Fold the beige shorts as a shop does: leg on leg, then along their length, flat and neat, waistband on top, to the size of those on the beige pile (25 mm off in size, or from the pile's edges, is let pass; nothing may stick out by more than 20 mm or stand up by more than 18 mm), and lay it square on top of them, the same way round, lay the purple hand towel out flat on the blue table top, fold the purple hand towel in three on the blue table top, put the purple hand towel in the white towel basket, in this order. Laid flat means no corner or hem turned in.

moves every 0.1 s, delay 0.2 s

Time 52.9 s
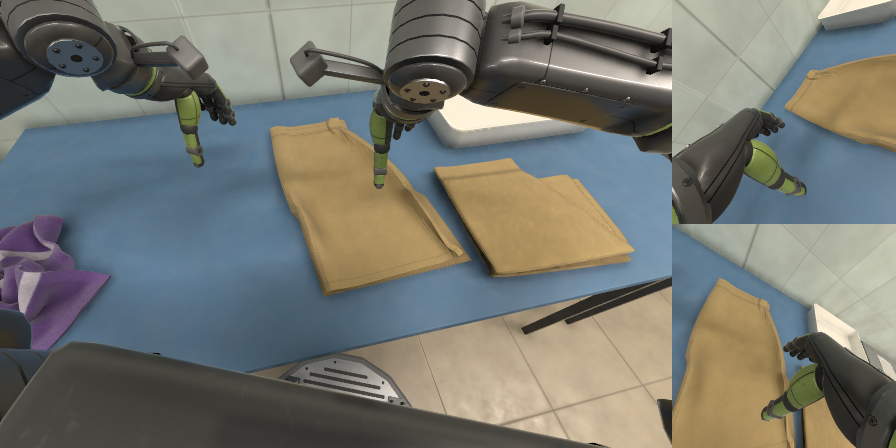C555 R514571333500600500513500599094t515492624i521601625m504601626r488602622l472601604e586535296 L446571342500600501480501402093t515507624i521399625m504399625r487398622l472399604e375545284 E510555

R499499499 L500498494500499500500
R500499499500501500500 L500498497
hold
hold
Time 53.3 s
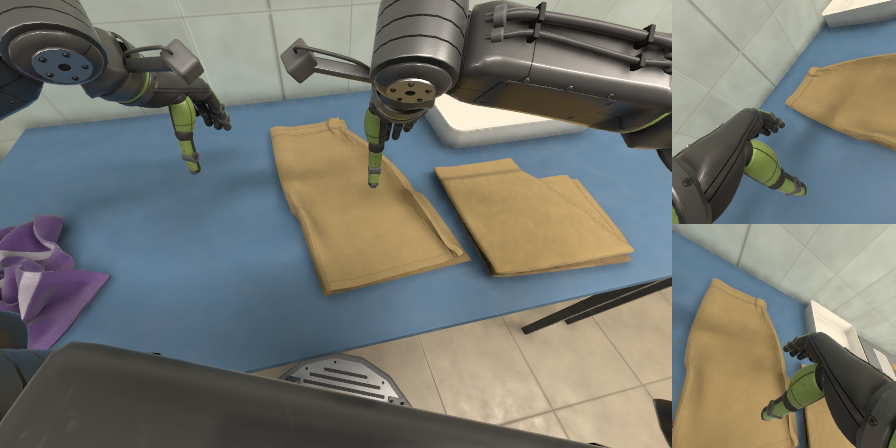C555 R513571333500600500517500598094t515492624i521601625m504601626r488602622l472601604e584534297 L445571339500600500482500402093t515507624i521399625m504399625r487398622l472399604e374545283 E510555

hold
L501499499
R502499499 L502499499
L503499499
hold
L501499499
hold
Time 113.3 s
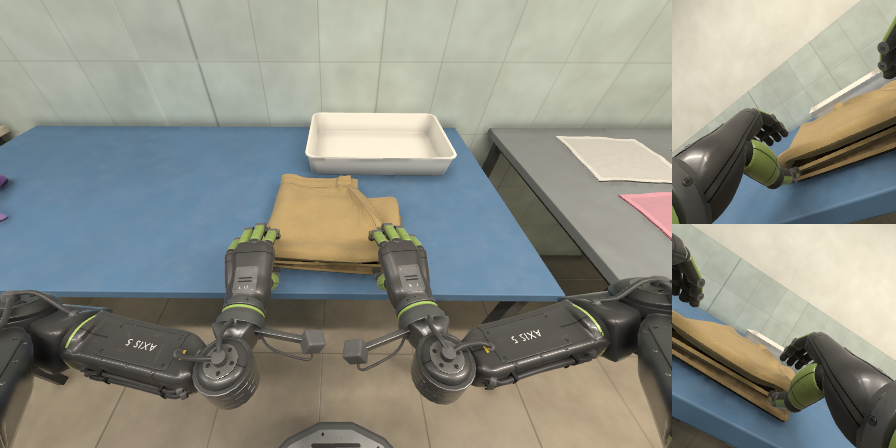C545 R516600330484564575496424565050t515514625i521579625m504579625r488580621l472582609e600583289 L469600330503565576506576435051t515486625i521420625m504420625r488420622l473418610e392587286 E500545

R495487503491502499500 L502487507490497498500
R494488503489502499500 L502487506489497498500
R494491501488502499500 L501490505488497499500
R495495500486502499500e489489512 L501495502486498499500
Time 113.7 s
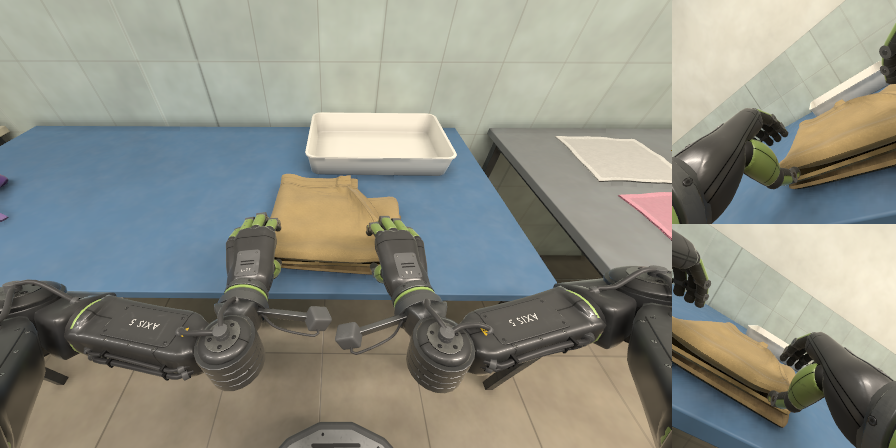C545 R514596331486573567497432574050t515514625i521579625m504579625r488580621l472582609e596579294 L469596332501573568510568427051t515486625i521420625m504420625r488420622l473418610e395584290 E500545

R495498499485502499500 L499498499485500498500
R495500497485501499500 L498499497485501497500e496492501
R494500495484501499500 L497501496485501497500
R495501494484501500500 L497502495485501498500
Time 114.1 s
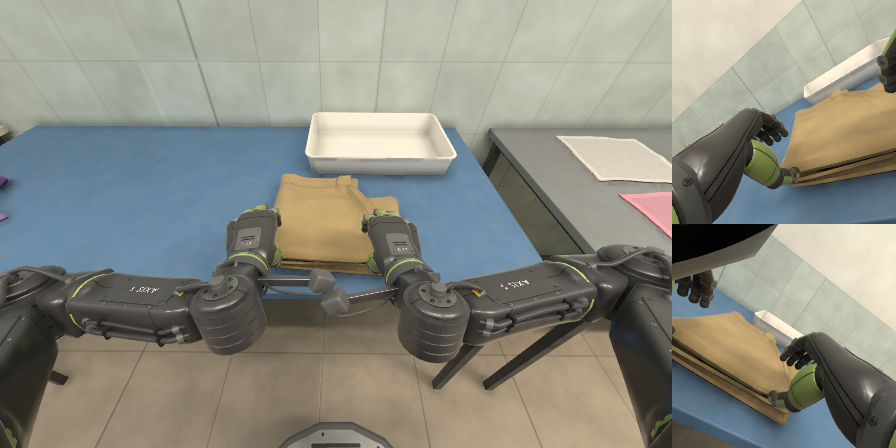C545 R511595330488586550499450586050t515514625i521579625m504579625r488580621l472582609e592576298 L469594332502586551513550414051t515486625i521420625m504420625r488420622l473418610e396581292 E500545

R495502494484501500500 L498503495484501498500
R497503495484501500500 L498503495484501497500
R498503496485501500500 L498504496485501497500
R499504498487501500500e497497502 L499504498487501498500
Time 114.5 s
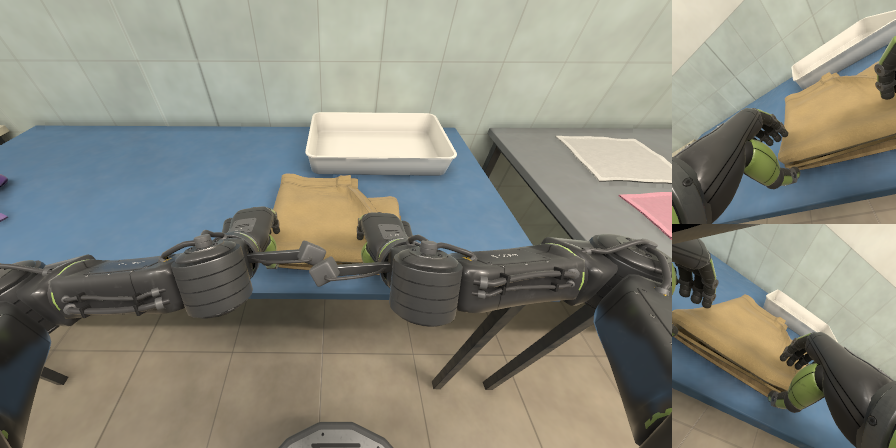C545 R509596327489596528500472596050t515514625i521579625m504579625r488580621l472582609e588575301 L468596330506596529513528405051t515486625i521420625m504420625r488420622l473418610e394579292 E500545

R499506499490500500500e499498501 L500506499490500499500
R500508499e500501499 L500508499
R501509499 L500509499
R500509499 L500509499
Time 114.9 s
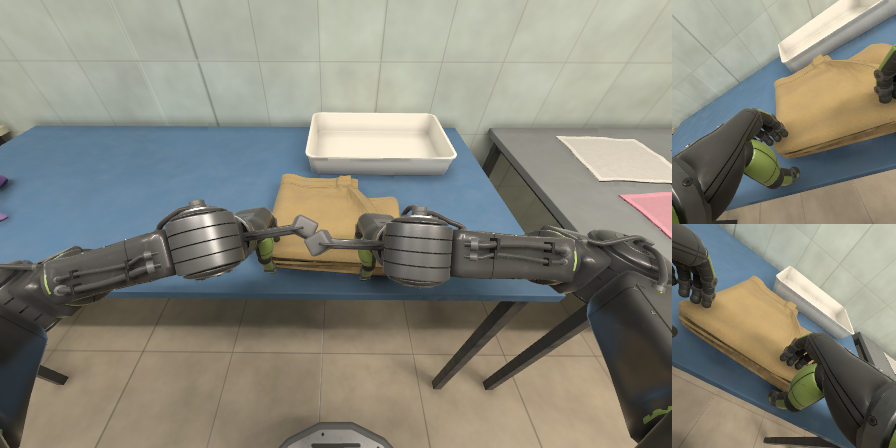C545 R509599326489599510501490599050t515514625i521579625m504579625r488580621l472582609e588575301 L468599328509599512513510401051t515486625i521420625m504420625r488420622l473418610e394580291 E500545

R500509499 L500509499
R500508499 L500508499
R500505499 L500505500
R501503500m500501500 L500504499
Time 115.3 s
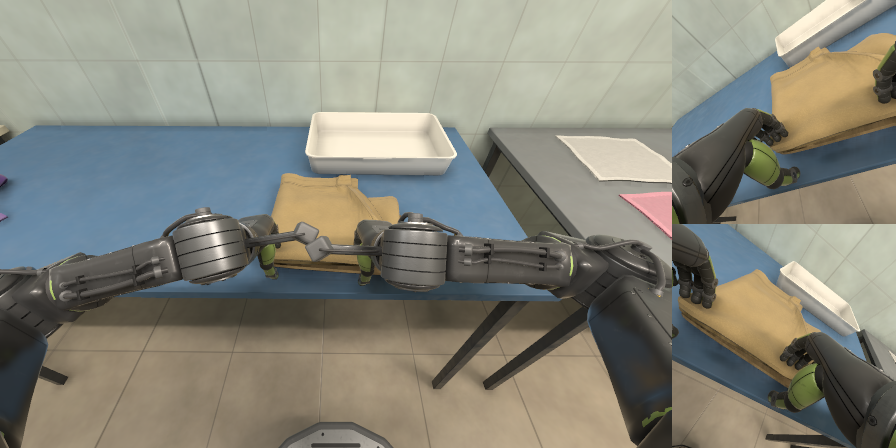C545 R509603326489599511501489599050t515514625i521579625m504579625r488580621l472582609e588577300 L468603328509599512513511401051t515486625i521420625m504421625r488420622l473418610e393582290 E500545

R501503500
Ri500500501 Lm500500501
Lr500500499
Rm499502501
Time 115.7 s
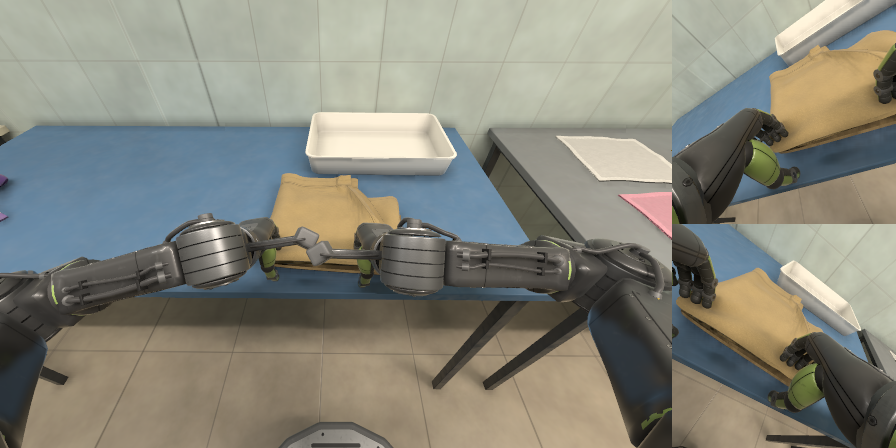C545 R509604326489599511501489599049t515514625i521579625m504578624r488580621l472582609e589577300 L468604329509599512513511402050t515486625i521421625m504421625r488420622l473418610e393582290 E500545

hold
R501497499i500501500m499503502 L499497499499503499500r500499500
R503489498499500501500 L497488497499506499500e488490495
R505485498499500502500 L496484496500509498500e485486492
R507486498500500502500 L498485496500509497500
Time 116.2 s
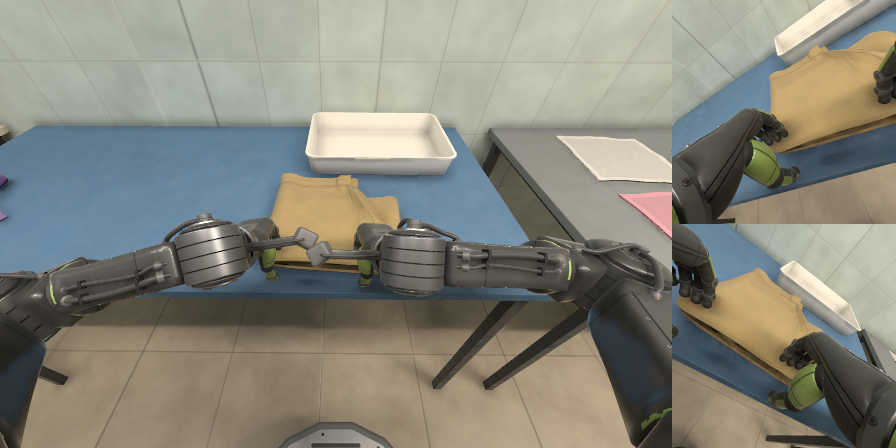C545 R509603326489599511501489599050t515514625i521579626m504580626r488580621l472582609e589576300 L467603328510599512510511401050t515486625i521421625m504421626r488420621l473418610e391580289 E500545

R512490497500500502500m501499499 L505490496500507498500
R519495497 L517495497r500500501
R524499498 L525498498500501500500
R525500499 L528499499
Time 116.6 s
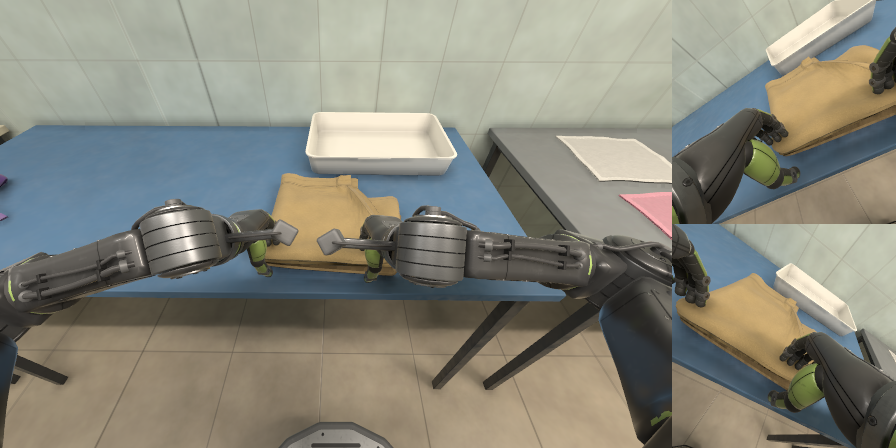C545 R513598325486598511501489599051t515514625i521580626m504580626r488580621l472582609e595575297 L469598327514599510499511401050t515486625i521421625m504421626r488420621l473418610e390578289 E500545

R518502499 L521502499
R508508498 L509509498
R500513498 L501513499
R498514499 L499514499
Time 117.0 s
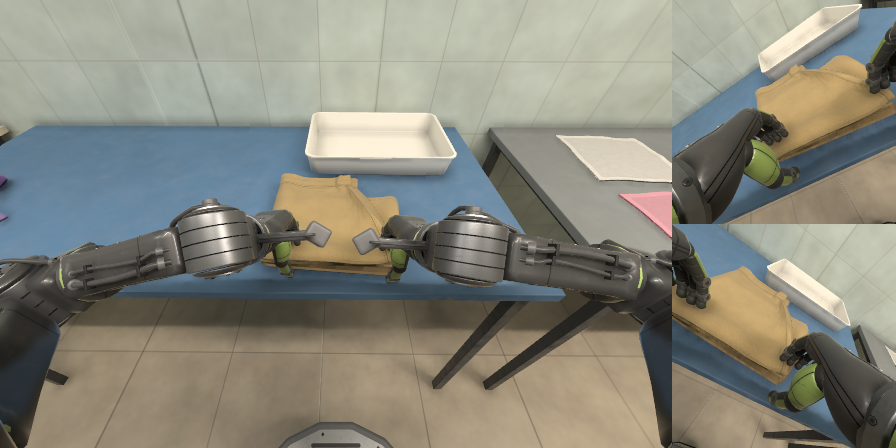C545 R521600325486598510501490599050t515514625i521580626m504580625r488580621l472582609e602575290 L478599326513599510499511401050t515486625i521421625m504421626r488420622l473418610e397581294 E500545

R499511500 L499511499
hold
R501498499 L500498499
R501492499i500500499m499500500e501492502 L499492499r500501499
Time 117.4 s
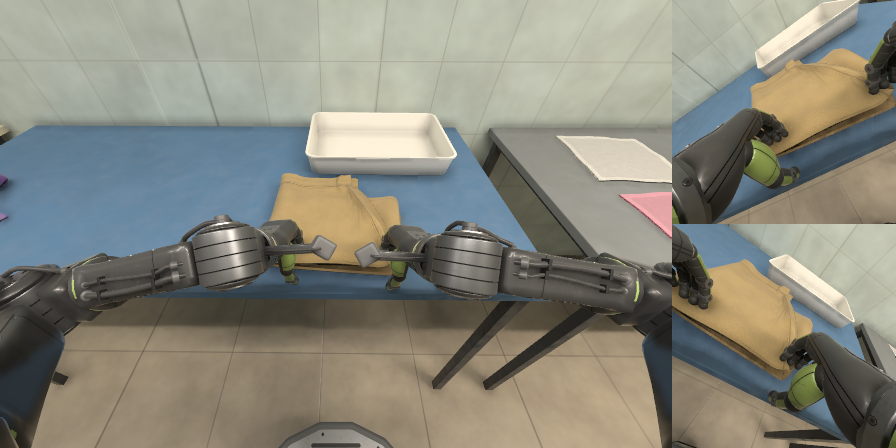C545 R521605325486598511501489599050t515514625i521579626m504580625r488580621l472582609e603578289 L478604327514598511499511401050t515486625i521421625m504421625r488420622l473418610e397583293 E500545

R501487499 L500487499m499500500
R502484499 L500484499
R510485499 L506487499
R523489498 L517493498
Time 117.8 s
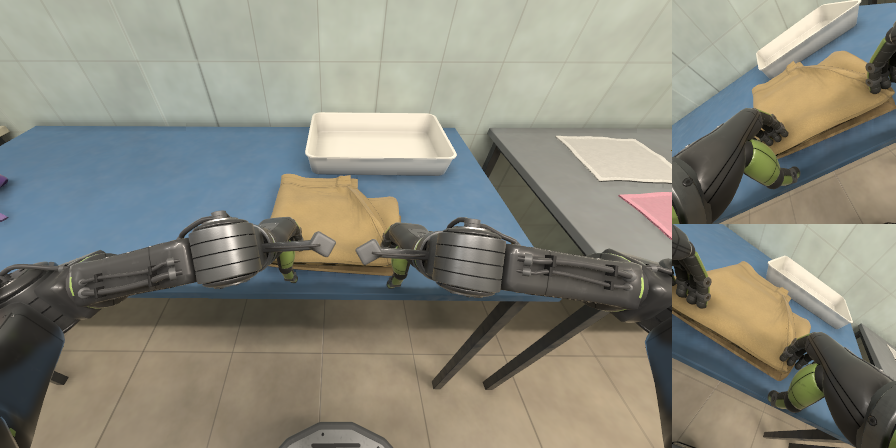C545 R522601325486598510501490599050t515514625i521579625m504580625r488580621l472582609e603574290 L478600326514599510499511401050t515486625i521421625m504421626r488421621l473418610e398581294 E500545

R532494497i500500501m501500500 L526498498m501500500r500499501e525500516
R534497497 L529499498e528498517
R526497498 L522502498e521502511
R512498499 L509509499
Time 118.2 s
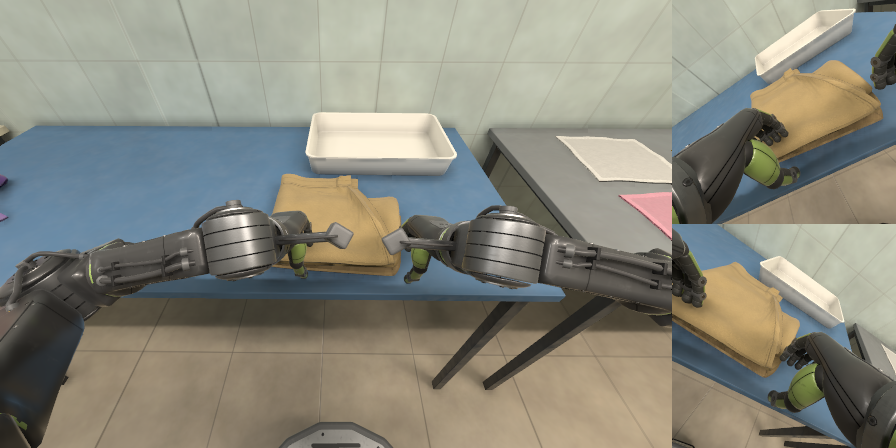C545 R532598324486598511501489599050t515514625i521580625m504580625r488580621l472582609e614570279 L486598326514599510499510401050t515486625i521421625m504421626r488420622l473418610e408580300 E500545

L500513499
L497514499
L499511499
hold
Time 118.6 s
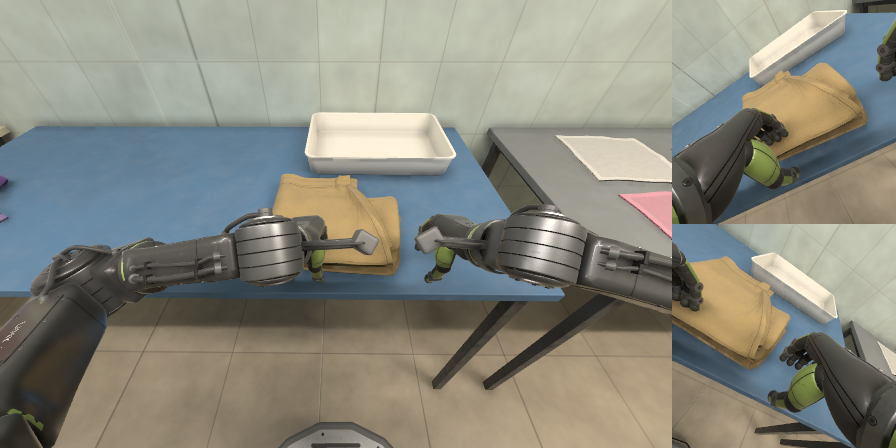C545 R537597324486598510501490599050t515514625i521579626m504580625r488580621l472582609e617569276 L490602326513599510499511401050t515486625i521421625m504421626r488420622l473418610e409583300 E500545

L500498499m499500500
L499492499i500501500
L499487499r500501499
L500484499
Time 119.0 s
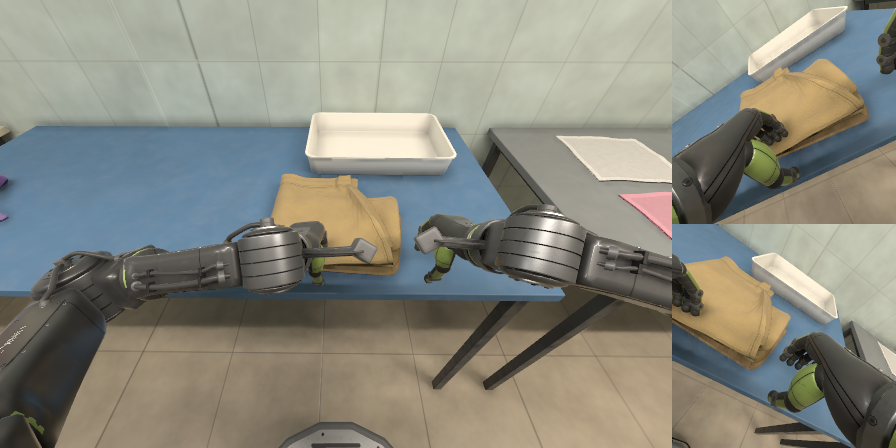C545 R537597324486598511501490599050t515514625i521579626m504580625r488580621l472582609e617569276 L490603326513599511499511401050t515486625i521420625m504421625r488420622l473418610e410583300 E500545

R494499499 L495485499
R486498499 L486490500r500499500
R476498500 L475494501
R464498501 L464496501e462493481
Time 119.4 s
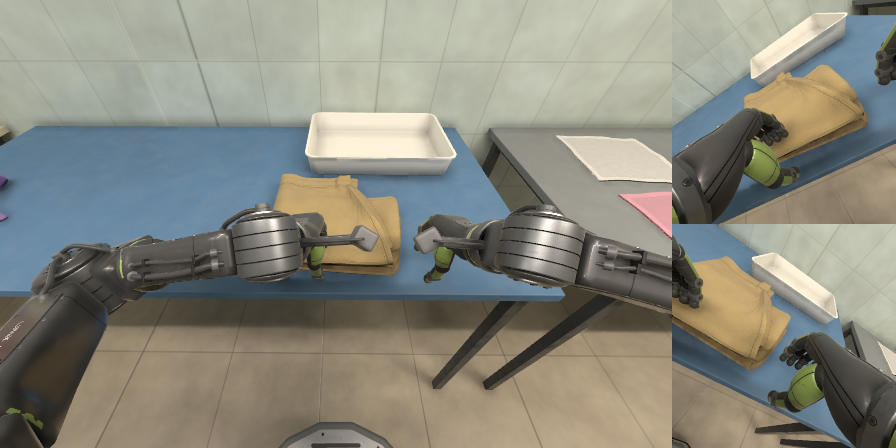C545 R535597324486598510501490599050t515514625i521579626m504580625r488580621l472582609e614570279 L488598326513599510499511401050t515486625i521421625m504421625r488421621l473418610e408581301 E500545

R456498502 L456496501
R454498502e455504539 L453496501
R456499501 L453497500
R455500501 L452496500
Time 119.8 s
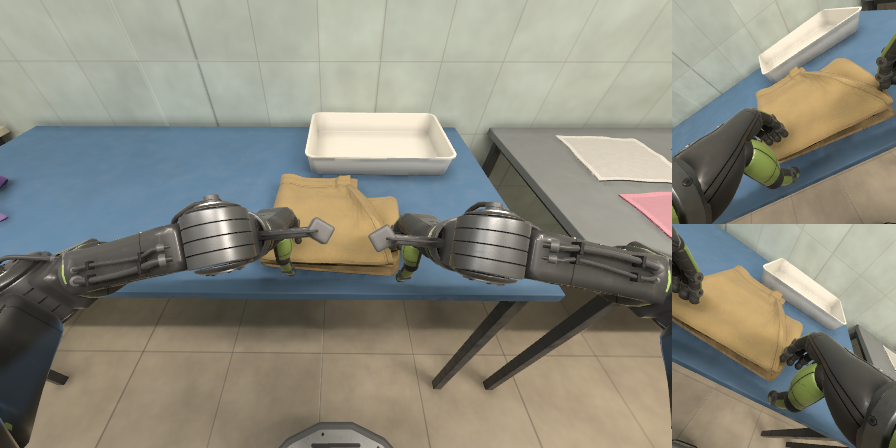C545 R520597325486598510501490599050t515514625i521579626m504580625r488580621l472582609e598573295 L473596327514599510499510401050t515486625i521421625m504421625r488420621l473418610e391577290 E500545

R459502501 L456495501
R466504501 L464496501
R478507500 L477497500
R491512499 L491498500
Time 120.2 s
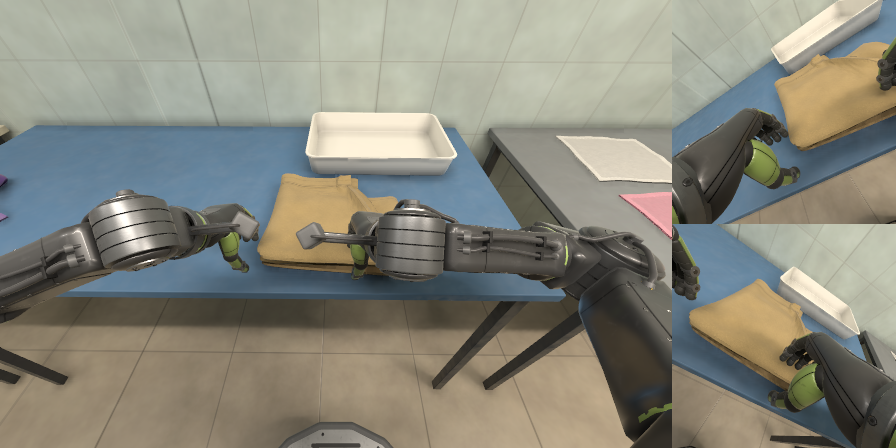C545 R502598326486599510501490599050t515514625i521579626m504580625r488580621l472582609e580575305 L453595328514598510499510401050t515486625i521421625m504421625r488420621l473418610e375572272 E500545

R500514499
R503514500e504503497
R502510499e503502498
L500499499
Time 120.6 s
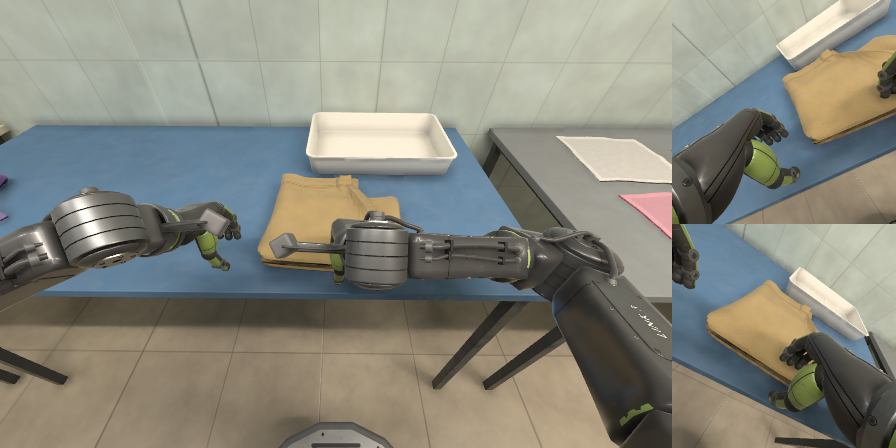C545 R497603326486598511501489599050t515514625i521579626m505579625r488580621l472582609e578578305 L449595328514598510499510401050t515486625i521421625m504421625r488420621l473418610e373571269 E500545

Rm499500501
hold
Ri500499500
Ri500499499
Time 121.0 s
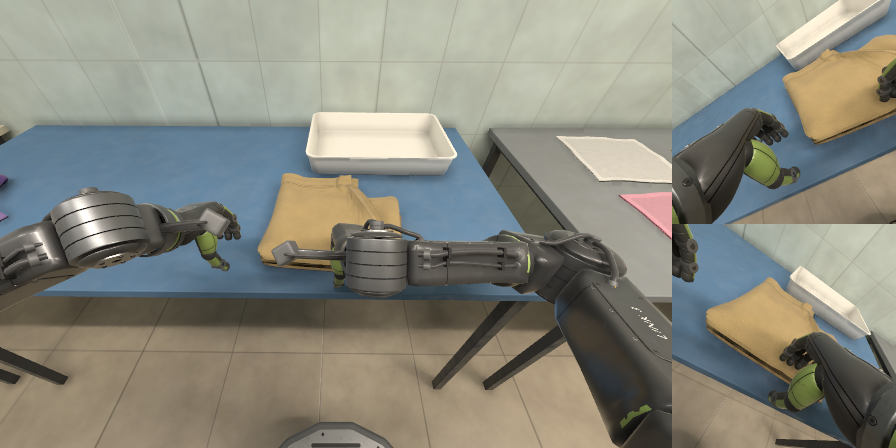C545 R497604326486598511501489599050t515514625i521579625m504579625r487580622l472582609e578578305 L449595328514598510499510401050t515486625i521421625m504421625r488420621l473418610e373571269 E500545

hold
Rr499500501
Rm499500501
L502499500
hold
Ri500501500r500501500
Rm499501500
hold
Ri500501501
hold
R501500499t500512500i500489501m500489501r500488500l500488500 L501498501t500488500i500512500m500512500r500512500l500510500
R501497499i500488500 L501497505
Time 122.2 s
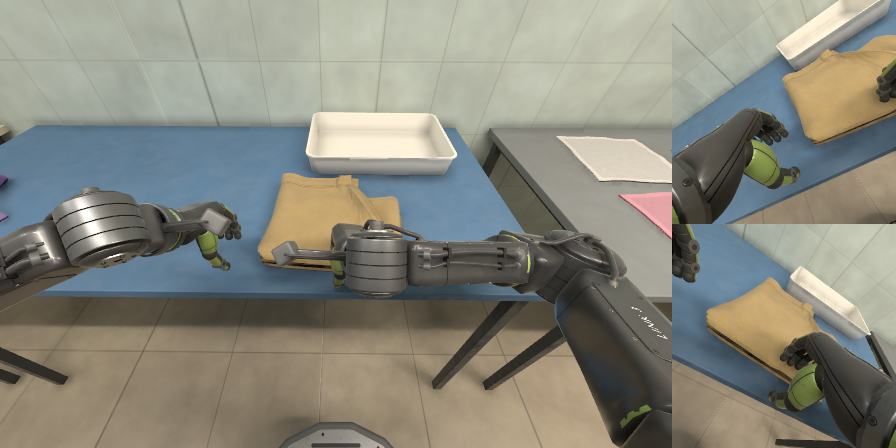C545 R497604326486598511501489599050t515514625i521580626m503579625r487580622l472582609e578578305 L449595328514598510499510401050t515486625i521421625m504421625r488420621l473418610e373571269 E500545

R502491499499499500500t500507500i500492500m501492500r500493499l500494500 L502496511500501500500t500492500i500507500m501504500r500507500l500507500
R502482499t501511497i500493498m501496498r500494499l500495500 L502495518500502500500t501490498i500505499m501503499r500504500l500505500
R502478499500498500500t500502500i500498500m500497500r500498500l500498500 L503494523501502500500t500497500i500502500m500502500
R501480499t501511497i500493498m500496499r500493500l501494500 L503494525501502500500t501489497i500506499m500505499e508499513
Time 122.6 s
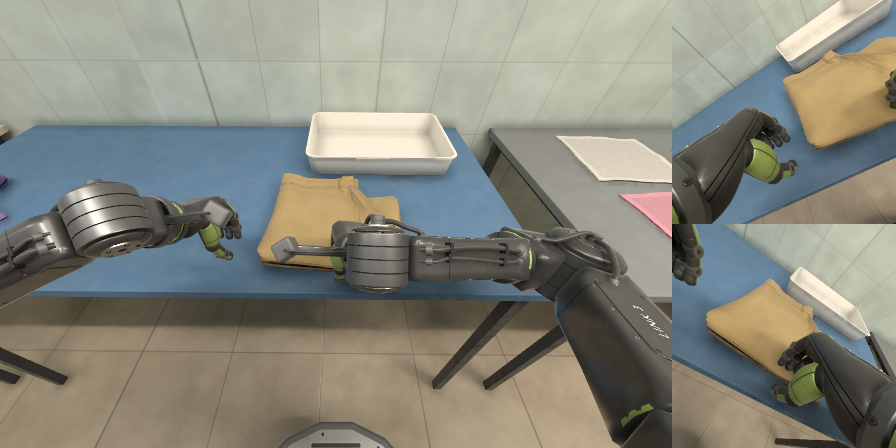C545 R498601326486599510500490599028t515526624i521568625m504569625r487569621l472571609e578576305 L449594333514598510498510401028t515474624i521432625m504430625r488431621l473428610e375571272 E500545

R502486502500498500500t502519494i500489497m500494498 L504496527500502501500t500502500i500499500m499500500e509499515
R502490508499497500500t500497500i500501500m500499500r500501500l500501500 L504497529499502501500t500503501i500499501m500501500
R503494517499497499500t499490503m500502501 L506498530499503500500
R503495526499497499500 L507498531500503500500
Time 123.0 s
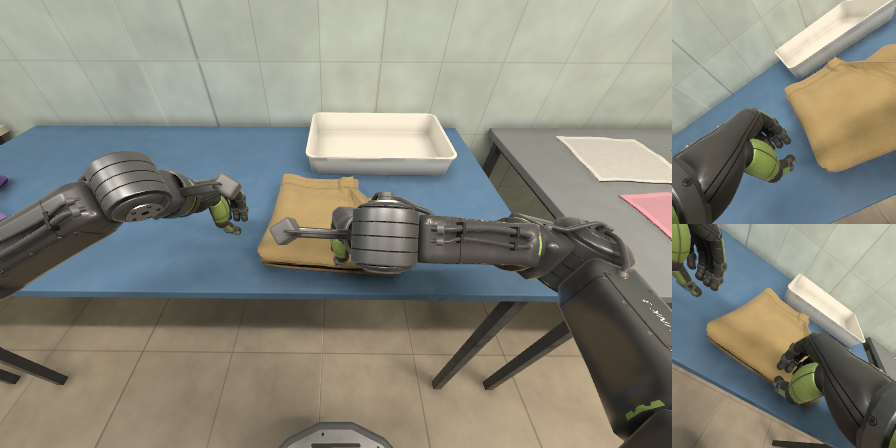C545 R498595327486599509496490599006t517540621i521559623m504564624r487563622l473566609e579573306 L451592345514599508494509401022t515471624i521434625m504433625r488433621l473431610e379572279 E500545

R503495535499497499500 L507499532500502501500
R504496543499498499500 L507499533499502501500
R504496547499498499500e501491502 L508498533499502500500m500499500
R504496551500497499500 L509499533499502500500
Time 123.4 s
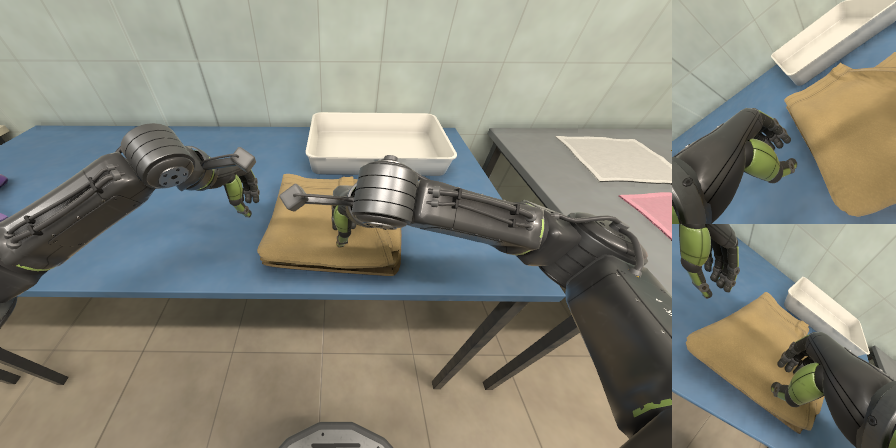C545 R499593342488599506492493599025t515527625i521566625m504567625r487567622l472569609e580570306 L454592360514599506490507401025t515473625i521433626m504434625r488433621l473431610e387573287 E500545

R504497552500497499500 L509499532500503501500
R504498552499498500500 L508499530500503501500
R503498549499498500500 L508498528499502500500
R503498545500498499500 L508498526499502500500
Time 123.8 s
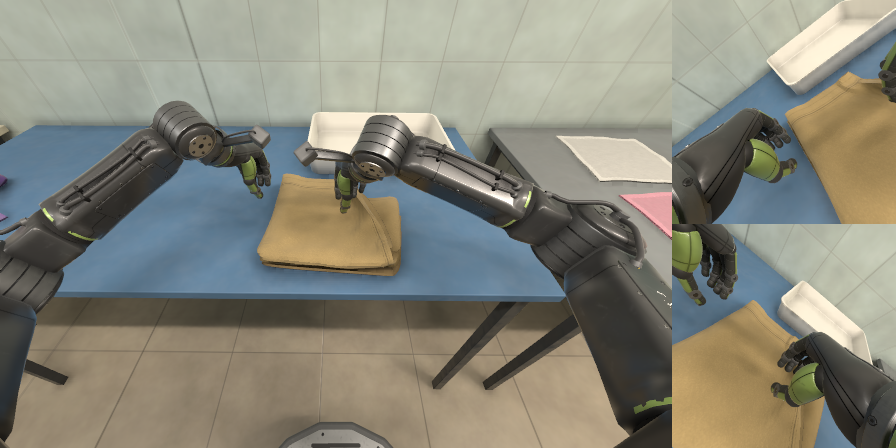C545 R501592365489599504488495599025t515526625i521566625m504567625r487567622l472569609e576567307 L457592374513599504486505401025t515473625i521433626m504433625r488433621l473431610e396572295 E500545

R502498538500497499500 L507499523500502500500
R501498530500497499500 L507499520500502500500
R501500523 L506501517500502501500
R501504519501498500500e488497503 L506504514
